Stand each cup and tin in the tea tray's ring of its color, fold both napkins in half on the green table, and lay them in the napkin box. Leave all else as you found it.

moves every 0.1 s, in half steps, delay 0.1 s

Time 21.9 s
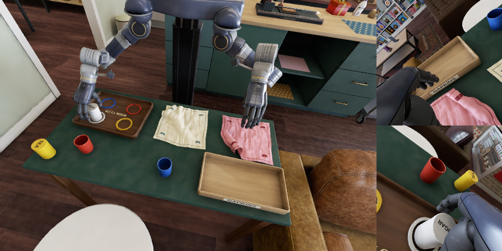C550 R400652394500600500468500405081t515498624i524594625m506594625r490541564l478540558e389638486 L566624373500600500518500598096t515512623i521394624m504394625r487393622l472396602e613622443

R501436496
R501422486
R502434457500496500500l500499501
R505458430500492500500
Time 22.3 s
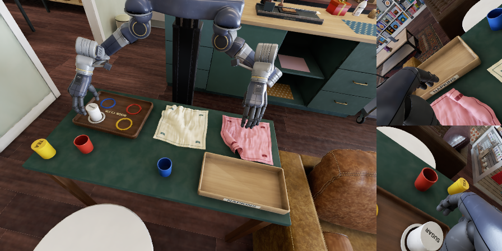C550 R400639392500600500468500405081t515498624i524594625m506594625r490541566l479540559e384630479 L566624373500600500518500598096t515512623i521394624m504394625r487393622l472396602e613622443

R506480413500490500500e493460428
R508494409498490500500e502466433
R508500409498490500500e510472433
R508502409498488500500e516474432
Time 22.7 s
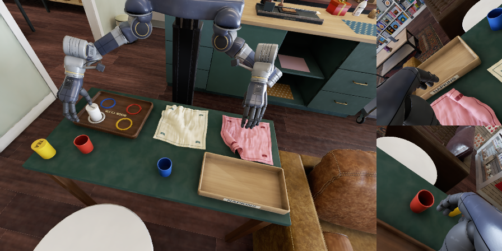C550 R401634374500600501475501403081t515498624i524594625m506594625r490541566l478539560e382621463 L566624373500600500518500598096t515512623i521394624m504394625r487393622l472396602e613622443

R506508411498490500500e521480437
R504518420498492500500e522484445
R503528449498494500500
R500532478
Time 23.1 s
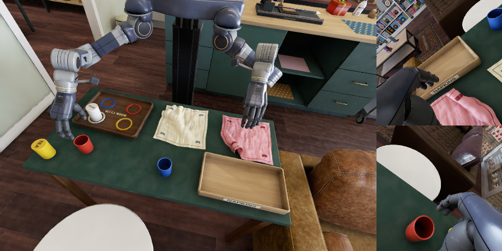C550 R403636355500600501482501402081t515498624i524594625m506594625r490541566l478539560e386615449 L566624373500600500518500598096t515512623i521394624m504394625r487393622l472396602e613622443

R499522494
hold
hold
hold
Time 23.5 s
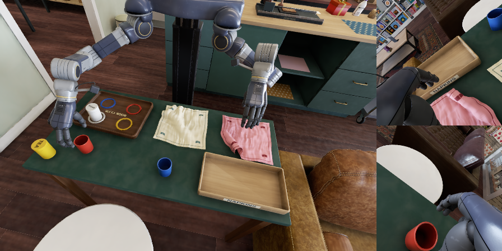C550 R403640351500600500483500401081t515498624i524594625m506594625r490541566l478539560e388617448 L566624373500600500518500598096t515512623i521394624m504394625r487393622l472396602e613622443

R499518504t500505500i500494500m500495500
R499538504
R501550504t500505500i500494500m500495500
R500556502t499505500i500494500m500495500
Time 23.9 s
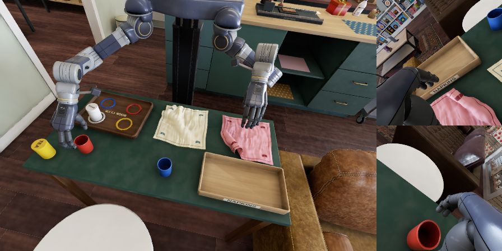C550 R403644351500600500483500401073t516502624i524590625m506591625r490541566l478539560e388619449 L566624373500600500518500598096t515512623i521394624m504394625r487393622l472396602e613622443

R498552502t499505500i500494500m500495500
R498540502t500505500i500494500m500495500
R500522502t500505500i500495500m500495500
Rt500505500i500495500m500495500
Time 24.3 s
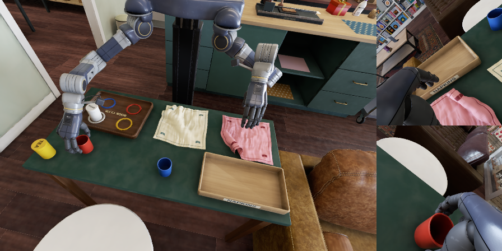C550 R403655351500600500483500401061t515508624i524583625m506585625r490541566l478539560e390625451 L566624373500600500518500598096t515512623i521394624m504394625r487393622l472396602e613622443

Rt500505500i500495500m500495500
Rt500504500i500495500m500495500
Rt500504500i500495500m500495500
Rt500499500i499500500m500495500
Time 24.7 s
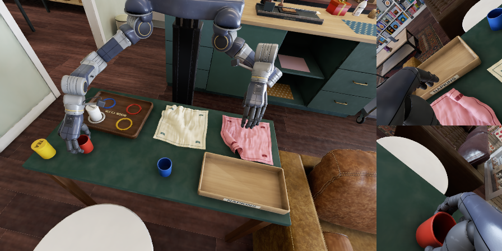C550 R403657352500600500483500401050t515513624i524577625m506578626r490541566l478539560e390626452 L566624373500600500518500598096t515512623i521394624m504394625r487393622l472396602e613622443

Rm500495500
Rt500505500i499498500m500498499
Rt501515498i500493499m500496498r500500498l501501498
Rt501523496i500489498m500492497r500500497
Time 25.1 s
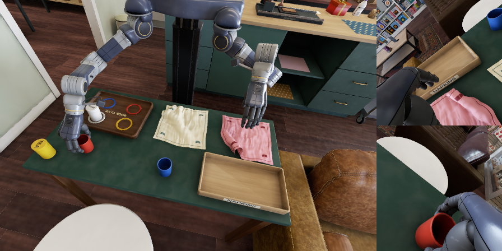C550 R403656352500600500483500401050t515511624i523576625m506575626r490541566l478539560e390626452 L566624373500600500518500598096t515512623i521394624m504394625r487393622l472396602e613622443

Rt501523496i499489498m500490497l501500497
R500494502t501523496i499487498m500488497r500500497l500500498
R500476502t502522496r500500497l500500498e493484495
R501454504l500500498e488474492
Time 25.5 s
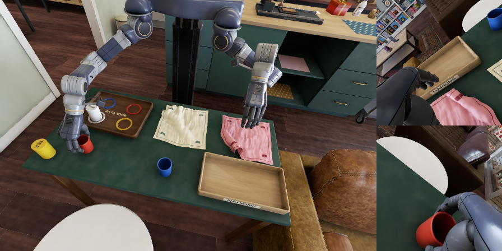C550 R403656352500600500483500401046t514514624i524575625m506575625r490541562l479539556e390625451 L566624373500600500518500598096t515512623i521394624m504394625r487393622l472396602e613622443

R507434517500498500500t502523496i498488498m499489497r500500497l501501498e487472494
R518424531500496500500e486474501
R535444555500494500500r500501497l500501498e485492519
R549474576500492500500e488514535
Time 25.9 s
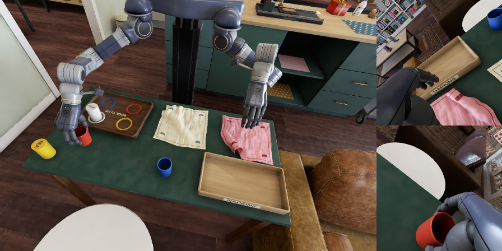C550 R405643355500600500485500401046t515514624i524575625m506575625r490540559l479540554e387620451 L566624373500600500518500598096t515512623i521394624m504394625r487393622l472396602e613622443

R552492586502490500500e492524542
R552498586502490500500r500501498l500501498e496526543
R554500586500490500500e498526543
R555500587500490500500e499526541
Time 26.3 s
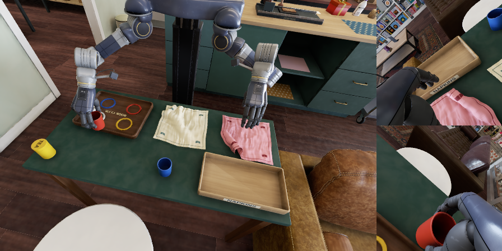C550 R416640372500600500492500400046t515514624i524575625m506575625r490541557l478541552e385625460 L566624373500600500518500598096t515512623i521394624m504394625r487393622l472396602e613622443

R555500587502490498500e503524538
R555500587502490498500e505522536
R553500588502490500500
R552502586502490500500
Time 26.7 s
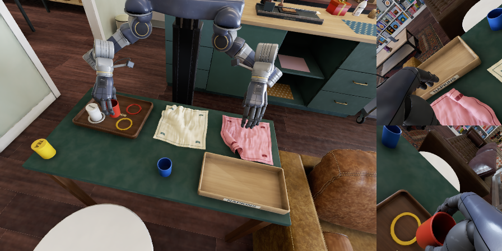C550 R428640391500600499499499400046t515514624i524575625m506575625r490542556l478542551e386630470 L566624373500600500518500598096t515512623i521394624m504394625r487393622l472396602e613622443

R552510582502490500500
R548522574502490500500e515526536
R531532549e515528540
R512536522e517526538
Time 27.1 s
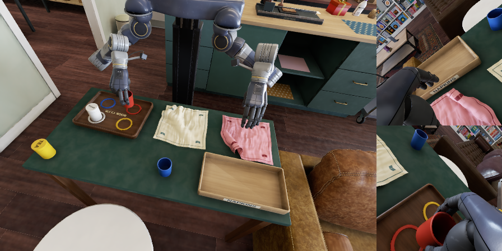C550 R439642409500600500506500400046t515514624i524575625m506575625r490542556l478542551e388636477 L566624373500600500518500598096t515512623i521394624m504394625r487393622l472396602e613622443

R503524508
hold
hold
hold
